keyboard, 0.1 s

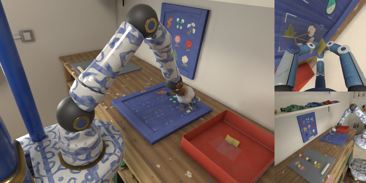R 310 546 777, 56 72 42, 58 -70 41, 3, tips 0 -11 144, 7 5 144, -7 5 144. Base. Camera 593, 2 53 85, 100 -3 0

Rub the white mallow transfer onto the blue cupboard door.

> r1 s4 k1 j1 z38 thumb 0 -5 0 index 4 3 1 middle -4 3 0
